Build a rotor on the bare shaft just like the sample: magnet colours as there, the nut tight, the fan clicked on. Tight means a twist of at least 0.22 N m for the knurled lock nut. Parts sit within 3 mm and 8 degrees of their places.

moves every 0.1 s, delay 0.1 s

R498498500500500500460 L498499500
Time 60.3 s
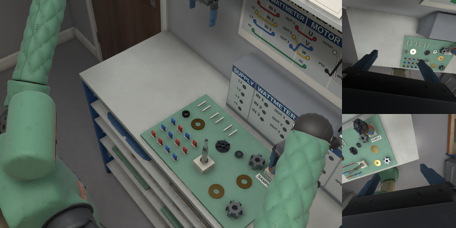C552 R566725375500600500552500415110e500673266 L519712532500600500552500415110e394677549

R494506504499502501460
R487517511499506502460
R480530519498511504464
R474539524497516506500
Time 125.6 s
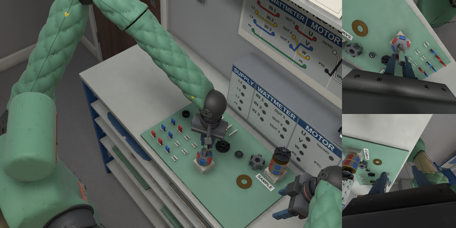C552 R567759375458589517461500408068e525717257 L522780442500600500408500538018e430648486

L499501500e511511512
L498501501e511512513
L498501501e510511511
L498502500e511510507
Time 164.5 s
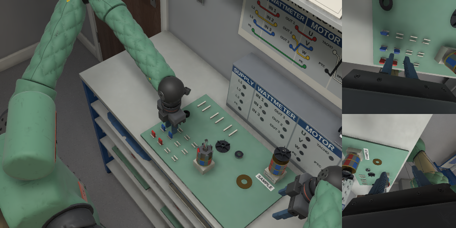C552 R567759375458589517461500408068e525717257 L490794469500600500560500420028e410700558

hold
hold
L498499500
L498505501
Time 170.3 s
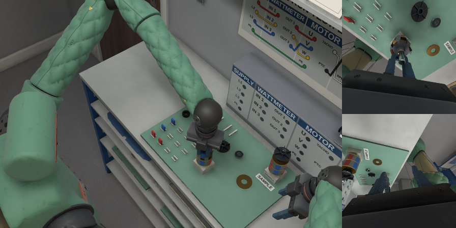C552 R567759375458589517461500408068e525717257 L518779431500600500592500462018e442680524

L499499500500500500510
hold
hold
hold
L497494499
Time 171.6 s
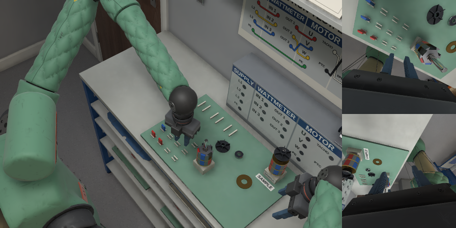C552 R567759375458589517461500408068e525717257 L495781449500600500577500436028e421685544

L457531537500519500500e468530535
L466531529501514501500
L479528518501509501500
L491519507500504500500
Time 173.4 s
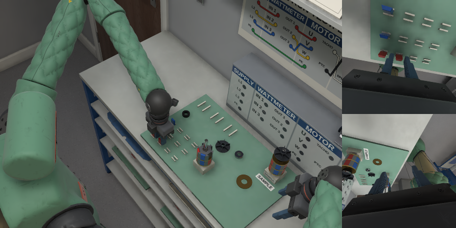C552 R567759375458589517461500408068e525717257 L481801462500600500561500420028e412698557

L499499500
hold
hold
L499499500500500500488
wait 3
L498493500
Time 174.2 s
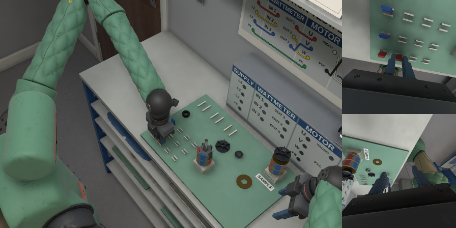C552 R567759375458589517461500408068e525717257 L481801462500600500561500420018e412698557

L499482499
L503467493
L508455483e506479485
L516449474500493500500e515470475
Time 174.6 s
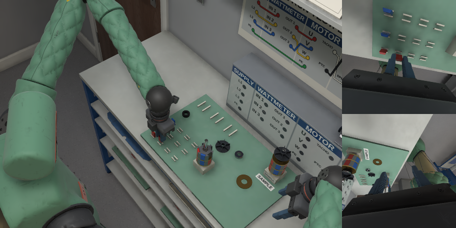C552 R567759375458589517461500408068e525717257 L482792460500600500561500420018e411693554

L524450466500481500500e524466466
L531457463500468500500e529465459
L535462463500457500500e529462453
L538468467500450500500e527462449
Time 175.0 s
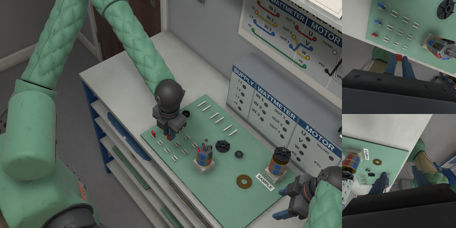C552 R567760375458589517461500408068e525717257 L491774447500600500579500439018e417680542

L541472470500447499500e527464446
L545478473500448499500e528470446
L547486478500451499500e529479449
L543497486499459499500e528488457
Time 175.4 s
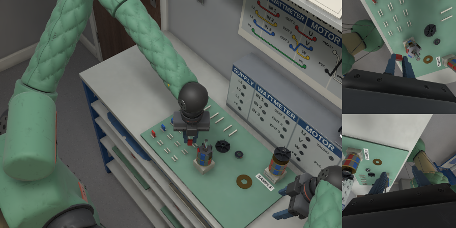C552 R567759375458589517462500408068e525717257 L508763434500600501600500508018e427664520

L533508496499469499500
L518516504500478499500
L505520509500485499500
L498517507500491499500
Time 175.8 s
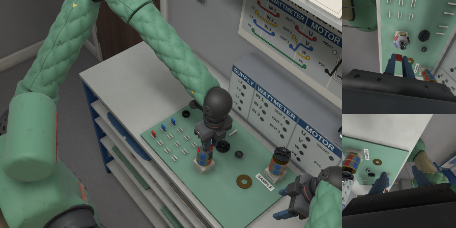C552 R567760375458589517461500408068e525717257 L523766430499600500584500554018e434660507

L497510504
L499504501
L499502500
L499501500
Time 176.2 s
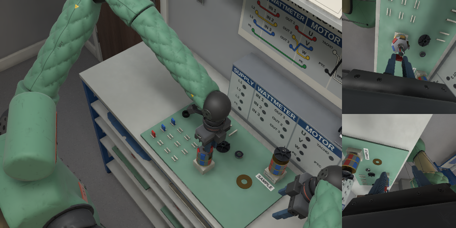C552 R567759375458589517461500408068e525717257 L523771432500600500580500561018e435661506

L498500501
hold
hold
hold
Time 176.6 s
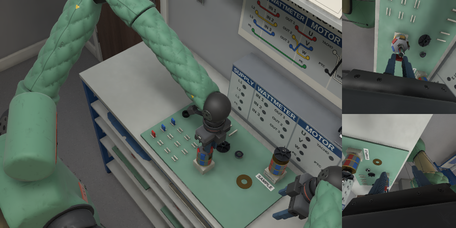C552 R567759375458589517461500408068e525717257 L523772432500600500580500560018e435661506

hold
L499499500
hold
L498500500500499500500
L498500500
L498501500
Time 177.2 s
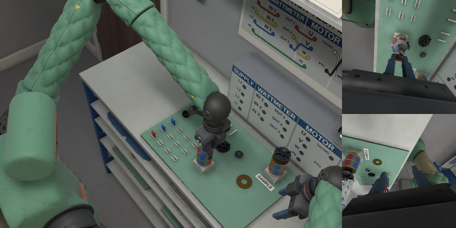C552 R567759375458589517461500408068e525717257 L523772432500600500579500561018e436661506

L499501500501500499500
L499503501
L499503500
L498504500
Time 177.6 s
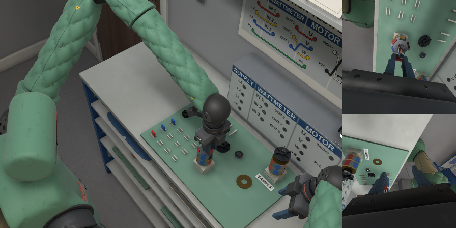C552 R567759375458589517462500408068e525717257 L523773432501600501579499561018e436661505

L498504500
L498504501e509505497
L499504500e509505497
L499504500e510506498
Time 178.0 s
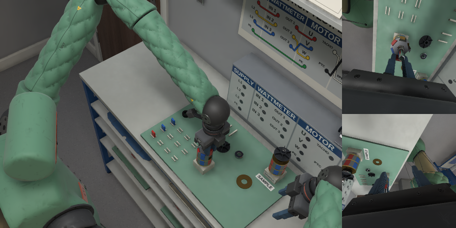C552 R567759375458589517461500408068e525717257 L523776432501600501579499561018e437661505

L498504500e510506499
L498504501e509506499
L499504501e509507499
L499502500e509506499
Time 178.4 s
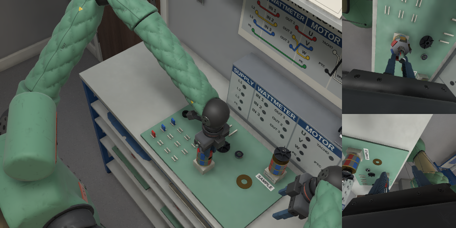C552 R567759375458589517461500408068e525717257 L523778432501600501579499561018e438662505

Le508505499
hold
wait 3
L498498501
hold
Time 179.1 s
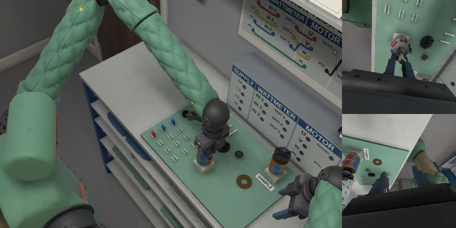C552 R567759375458589517461500408068e525717257 L523779432501600501579499561018e438662505

L498498501
hold
hold
L499499500500500500510
hold
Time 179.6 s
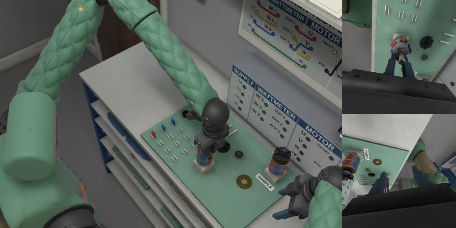C552 R567759375458589517461500408068e525717257 L523778432501600501579499561018e438662505

hold
hold
L498497500
L499491499
L499484499
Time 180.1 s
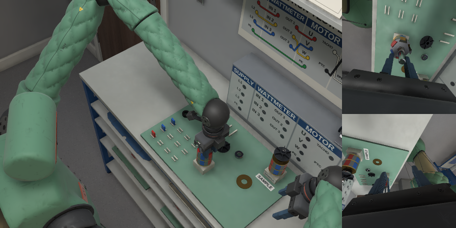C552 R567759375458589517461500408068e525717257 L523777432501600501579499561028e438662505

L493484506
L483489517e487499513
L471497531500504500500e478502525
L463502540500510500500e472507537
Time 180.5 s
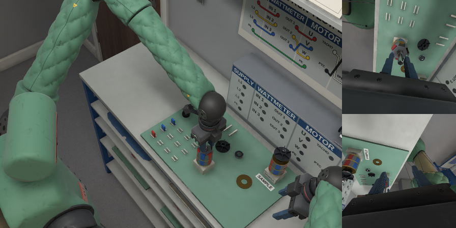C552 R567759375458589517461500408068e525717257 L519773436501600501579499561028e433660508

L459508545499525500500e470520551
L460512545500541501500e473532558
L462515542500550501500e475539558
L465515537500552501500e476541553
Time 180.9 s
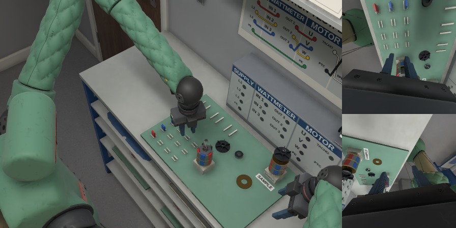C552 R567759375458589517461500408068e525717257 L502778457501600500599499512028e415670534

L466517536500553501500e475543550
L467519535501552500500e474543545
L469522533501548500500e475541539
L472525530500541501500e479537531
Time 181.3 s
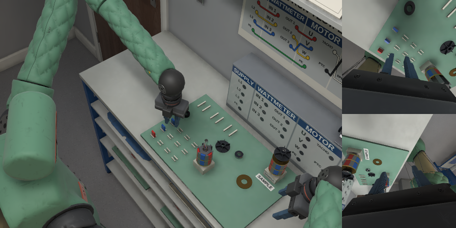C552 R567759375458589517461500408068e525717257 L488787472501600500581499442028e402687554

L480525521500529501500
L489521511501516500500
L496512503501507500500
hold
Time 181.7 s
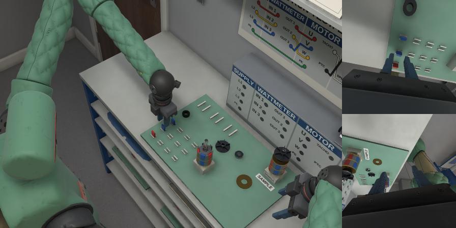C552 R567759375458589517461500408068e525717257 L483796478500600500561500421028e398695560

hold
hold
L498506501
L499512501
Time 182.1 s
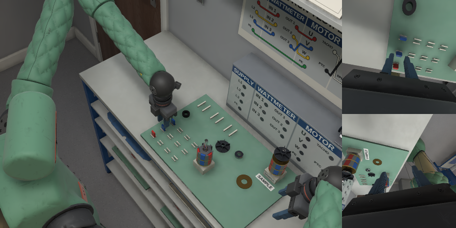C552 R567759375458589517462500408068e525717257 L483796478500600500561500421028e398695560

L499512500
L499508500
L499504500
hold
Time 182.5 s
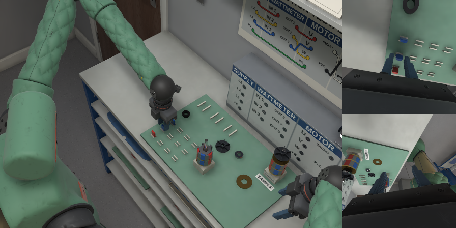C552 R567759375458589517461500408068e525717257 L483801478500600500561500421028e401698561

hold
hold
L498499500500500500488
hold
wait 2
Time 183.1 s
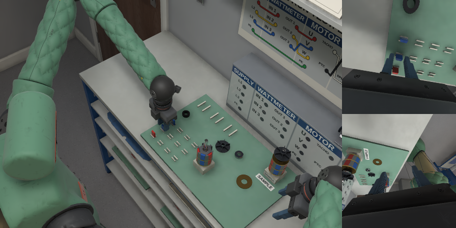C552 R567759375458589517461500408068e525717257 L483801478500600500561500421019e401698561

L499493500500499500500e502497498
L500482500500496500500e498491496
L504468497500485500500e498483491
L510456492500471500500e502474484
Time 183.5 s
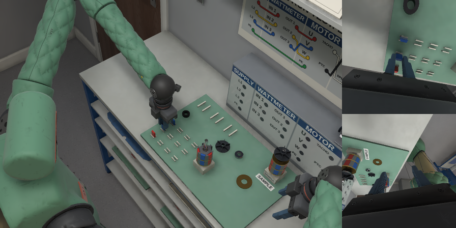C552 R567759375458589517462500408068e525717257 L483798478500600500563500422018e400696560

L519452485500459500500e511465475
L527453479500450500500e519460467
L530460476500447500500e525460461
L531465475500446500500e526460457
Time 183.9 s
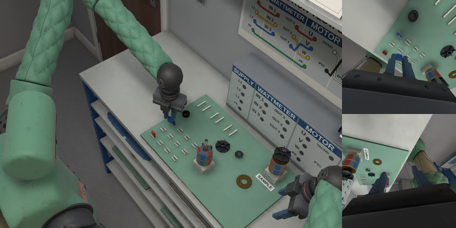C552 R567759375458589517461500408068e525717257 L493778470500600500597500477018e404676545

L532470475500446499500e527462454
L533474474500446499500e528464450
L534477472500445499500e530466445
L536479469500444499500e532468440
